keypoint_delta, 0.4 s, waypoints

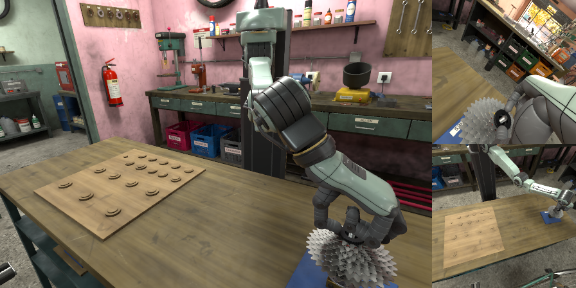R 218 310 315, 1 100 -2, 88 -2 -48, 17, tips 22 30 129, 23 81 130, 8 52 81, -13 50 72. Base. Camera 450, -2 37 93, 100 5 0

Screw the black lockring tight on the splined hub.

R499501500519500501481501501t501506497i501492497m500501496r500501497 B500500500
